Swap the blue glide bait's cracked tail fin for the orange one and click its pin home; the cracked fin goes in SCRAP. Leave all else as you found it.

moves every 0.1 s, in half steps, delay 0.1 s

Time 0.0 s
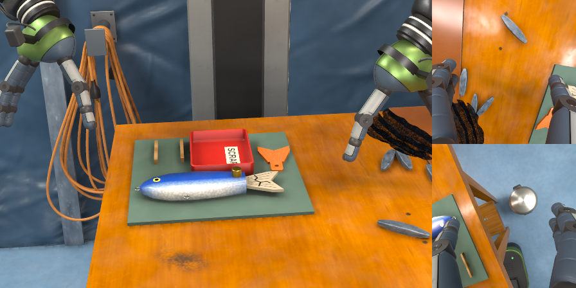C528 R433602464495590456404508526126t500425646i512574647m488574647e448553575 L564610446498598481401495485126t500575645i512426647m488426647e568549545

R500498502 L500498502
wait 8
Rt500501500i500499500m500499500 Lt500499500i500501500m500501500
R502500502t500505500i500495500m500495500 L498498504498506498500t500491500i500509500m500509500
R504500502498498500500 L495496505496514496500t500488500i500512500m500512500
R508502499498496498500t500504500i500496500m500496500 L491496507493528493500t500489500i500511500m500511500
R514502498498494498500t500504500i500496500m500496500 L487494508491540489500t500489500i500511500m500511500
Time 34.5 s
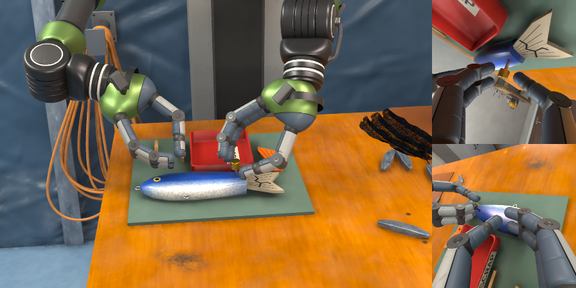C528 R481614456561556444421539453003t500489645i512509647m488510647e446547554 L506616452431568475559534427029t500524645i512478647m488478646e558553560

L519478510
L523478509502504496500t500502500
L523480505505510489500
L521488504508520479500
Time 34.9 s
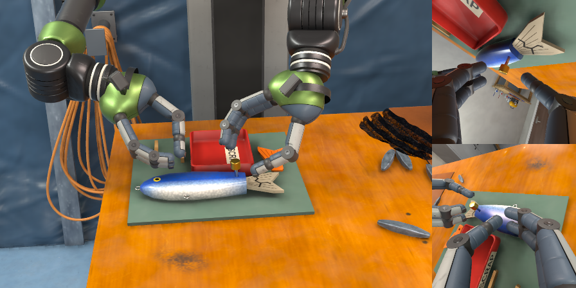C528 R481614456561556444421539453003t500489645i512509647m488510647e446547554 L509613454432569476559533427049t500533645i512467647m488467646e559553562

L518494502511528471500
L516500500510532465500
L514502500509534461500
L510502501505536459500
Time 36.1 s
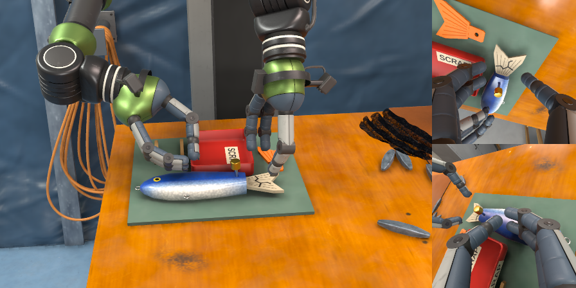C528 R487614454561556444421539453003t500489645i512509647m488510647e448547552 L517615454486599504524507403049t500534645i512467647m488467646e552550550

R530500496 L504506504492518481500
R516498498
hold
L500500502
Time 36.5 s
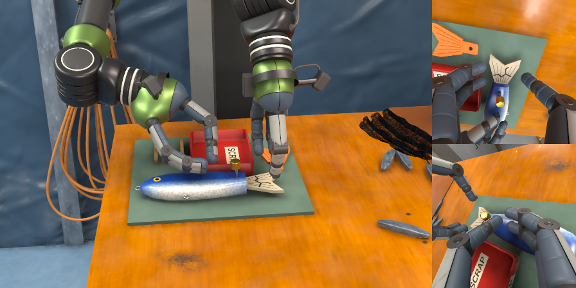C528 R493615453561556444421539453003t500489645i512509647m488510647e450546551 L518616454500600500512500401049t500534645i512467647m488467646e551550551

hold
hold
R500502504500502500500 L502504502
R500506504500504500500 L502510502500502500500
R500512504 L502520500
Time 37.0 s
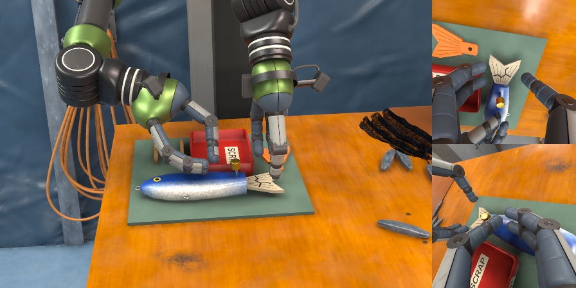C528 R494615452561556444421539453003t500489645i512509647m488510647e450546550 L518616454500600499512500401049t500534645i512467647m488467646e551550551

R500516504500504500500 L500526500500504500500
R500518504 L500528500
R500518504 L500526500
R501520506 L500518500500502500500
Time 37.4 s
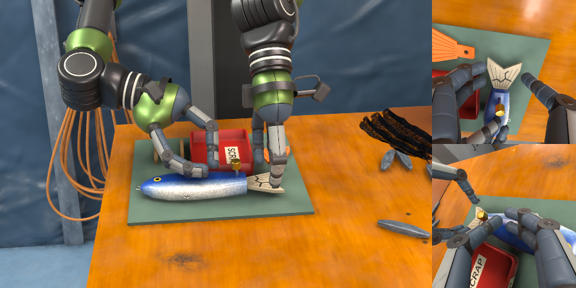C528 R493617452560556442420539455002t500489645i512509647m488508646e450546550 L518621454500600500510500401049t500534645i512467647m488467646e551550550

R503520508m500504502 L500512500
Rm500506503
Rm500509504 Lm500500501
Rm500510505
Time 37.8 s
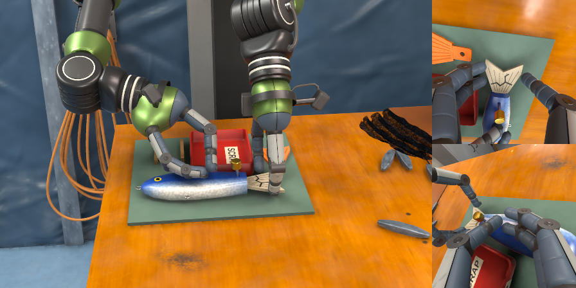C528 R493618452559555442420538455000t500489645i512509647m488503643e450545548 L518623454500600500509500400049t500534645i512467647m488467646e550549549

Rm500512505
Rm500513506
Rm500514506 Lt500496500i500504500m500504500
Rm500516507 Lt500495500i500505500m500505500
Rm500517507 Li500505500m500506500
Rm500518507 Lt500501500i500500499m500506500
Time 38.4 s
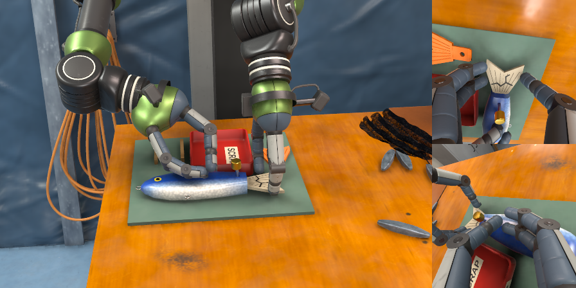C528 R493618452559555442420538455000t500489645i512509647m488503644e450545548 L518623454500600500509500400044t500531645i512469647m488470647e550549549

Rm500519507 Lm500506500
Rm500520507 Lt500499500i500501500m500501500
Rm500521507 L502502500t500494499i500504500m500503499
Rm500522508 Lt500493499i500505500m500504499
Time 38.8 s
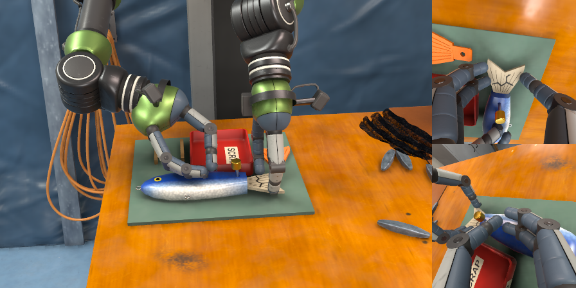C528 R493618452559555442420538455000t500489645i512509647m488504644e450545548 L518623454500600500509500400042t500531645i512470646m488474647e550549549

Rm500523508
Rm500524508 Lt500495499i500505499m500505498
Rm500525508 Lm500505499
Rm500526507 L506502499t500495499i500505499m500505499
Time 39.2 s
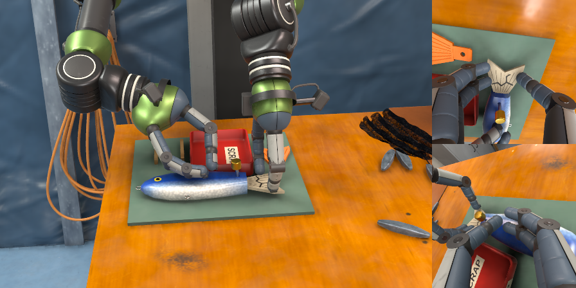C528 R493617452560555442420539454001t500489645i512509647m488505645e450545548 L518623454500600500509500400034t500526645i512473646m488476646e550549549

Rm500527507 L510502501m500505499
L520502502t500494499i500505499
Rm500528507 L529502503t500493499i500506499m500506499
Rm500529507 L534502502t500492498i500507499m500507499
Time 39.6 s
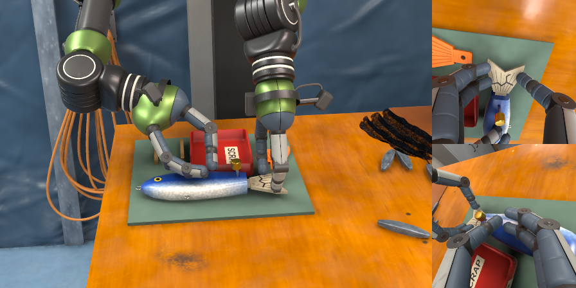C528 R493617452560555442420539454001t500489645i512509647m488505645e450545548 L520623454500600500509500400034t500526645i512473646m488476646e551549549

Rm500530508 L541502503
Rm500531508 L543500503t500490497i500507498m500509497
R505514507m500532507 L537496504i500504499
R504504504m500533507 L521486510t500498500m500507498
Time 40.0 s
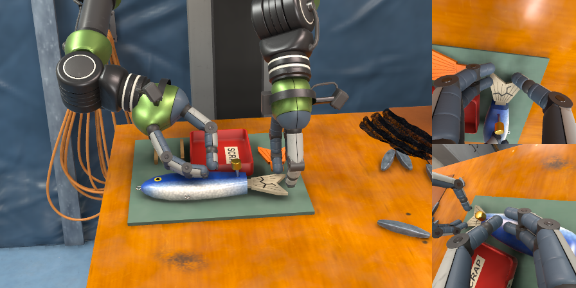C528 R493617452560555442420539454001t500489645i512509647m488506646e450545548 L526623455500600500510500400023t500518643i512480645m488477646e553550551

R504492500502500500500 L504478520498500502500
R502490496m500531506 L495480523t500497500i500504500m500507499
Rm500528505 Lt500496500i500505500
Rm500521503 Lt500501503i500501502m500500502
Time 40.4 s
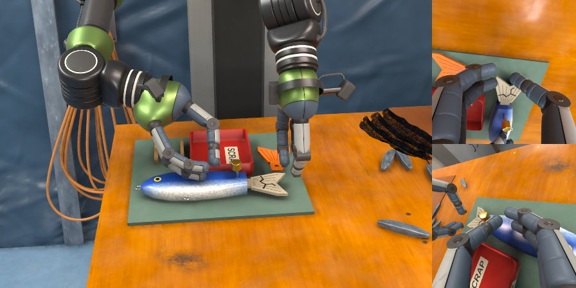C528 R494615452560556442420539455008t500489645i512509647m488519650e450546550 L527620457499600499510499400015t500516643i512482645m488485644e555552555

Rm500515503 Lt500501503i500501502m500499503
R500498502500500500500m500512502 Lt500500502i500502501m500500502
Rm500509502 Lt500496501i500504501m500503501
Rm500505501 Lt500495500i500505500m500505500
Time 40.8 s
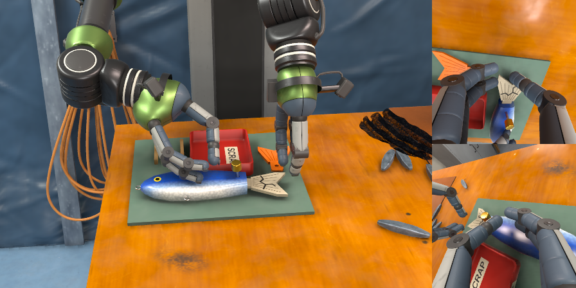C528 R494615451560555442420539454010t500489645i512509647m488524651e450546550 L527620458499600499510499400014t500516645i512484646m488485647e555552556

Rm500501500 Lt500495500i500505500m500505500
Rm500497499 Lt500494500i500506500m500506500
Rm500494499 Lt500495500i500505500m500505500
Rm500492498 Lt500495500i500505500m500506500
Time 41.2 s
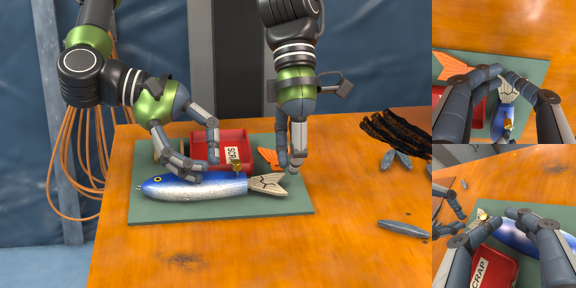C528 R494615451560556442420539455010t500489645i512509647m488523650e450546550 L527620458499600499509500400001t500509646i512490647m488491647e555552556

Rm500491498 Lt500498499i500502499m500502499
Rm500491497 Lt500494497i500505498m500505498
Rm500493498 Lt500490496i500508497m500507497
Lt500490496i500508497m500508497
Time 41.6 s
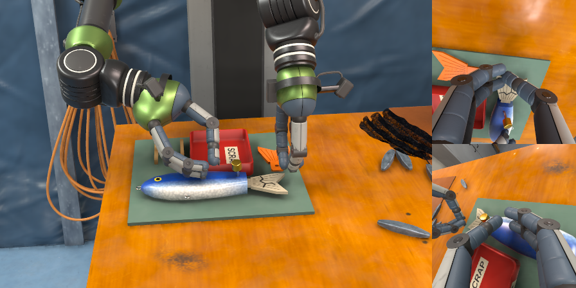C528 R494615452560556442420539455005t500489645i512509647m488513648e450546550 L527620458499600499509500400000t500505644i512495646m488495646e555552556

Rm500498499 Lt500495498i500504498m500505498
Lt500499500i500501500m500501500
hold
hold
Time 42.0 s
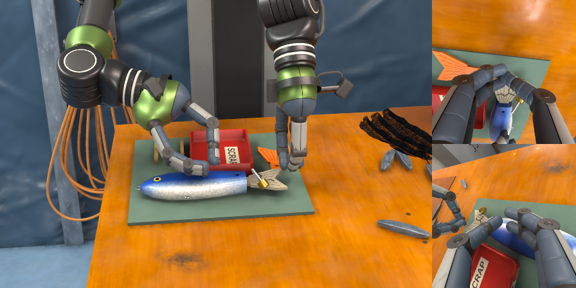C528 R494615451560556442420539455003t500489645i512509647m488510647e450546550 L527620458499600499509500400000t500504645i512495646m488496646e555552556

Lm500502499
hold
hold
hold
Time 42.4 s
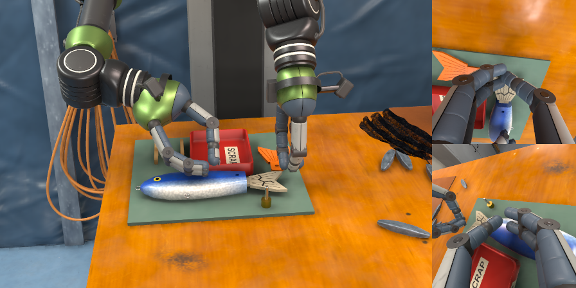C528 R494615451560556442420539455003t500489645i512509647m488510647e450546550 L527620458499600499509500400000t500504645i512495646m488496646e555552556

hold
hold
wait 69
R499500506 L498496500t500501500i500499500m500500499
R497502510500498500500 L494496499t500511501i500489501m500489501
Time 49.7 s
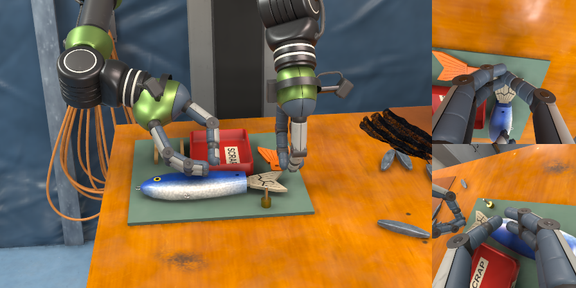C528 R494615451560556442420539455003t500489645i512509647m488510647e450546550 L527620458499600499509500400000t500504645i512495646m488495646e555552556

R497508512 L488492497500498500500t500523501i500480501m500477501
R497512512 L483492496t500527500i500474500m500474500
R499518508500498502500 L479492494500498498500
R499520506 L479492494
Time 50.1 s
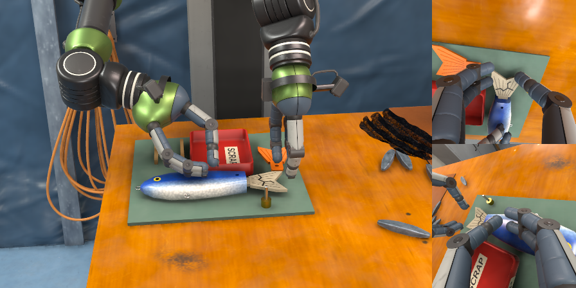C528 R493617453560556443420539454003t500489645i512509647m488509646e450546550 L524619457499600499510499401037t500528646i512474647m488474647e554551555

R501522506 L477494493502498498500
R501522508502500500500 L477496493m500498500
R503520510m500506503 L481498494500498500500
Rm500509504 L487498495500498500500
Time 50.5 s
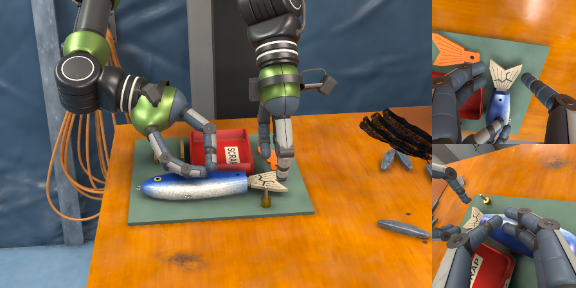C528 R493618452560555442420538453000t500489645i512509647m488503643e450545548 L520618456500600500511500401049t500534645i512467647m488467646e552550552

Rm500511505
Rm500513506
Rm500514506
Rm500516507
Rm500517507
Rm500518508
Rm500520508
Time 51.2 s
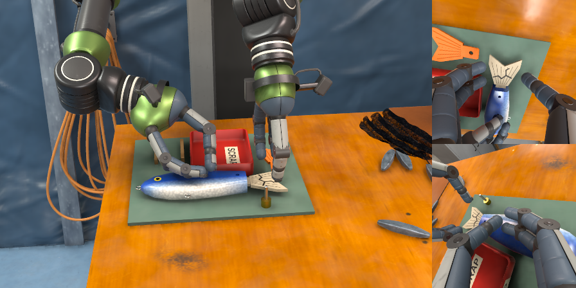C528 R493618452560555442420538453000t500489645i512509647m488503644e450545548 L519618455500600500512500401050t500534645i512467647m488467646e551550551

Rm500521508
Rm500522508
Rm500523508
Rm500524508
Rm500526508 L502500498
Rm500527508
Rm500528508
Rm500529508
